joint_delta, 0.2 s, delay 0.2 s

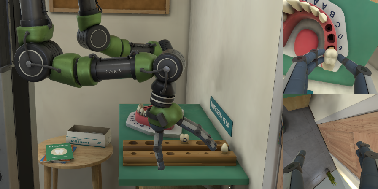R joints 6 -4 101 0 -107 0, 488 -264 169, 50 -5 -87, 86 -9 50, 126, tips 0 -75 146, 12 74 147, -12 74 147. L joints 39 3 81 -40 -72 -101, 366 535 97, 0 1 -100, -32 95 1, 28, tips 0 24 145, 12 -22 147, -12 -21 147. Torso joints 845. Base. Camera 473 -1195 581, -10 96 -27, 99 11 2

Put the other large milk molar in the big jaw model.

Ri500500500m500500500 L499511440489538536485t500490497i500509498m500508497 B500500500
